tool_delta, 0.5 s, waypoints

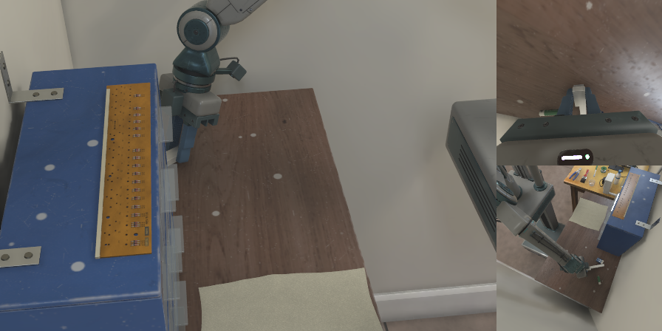R -137 830 1062, -24 95 -20, 65 0 -76, 21. Camera 850, -1 63 78, 100 2 0

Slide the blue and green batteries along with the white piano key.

R494522503488500469479
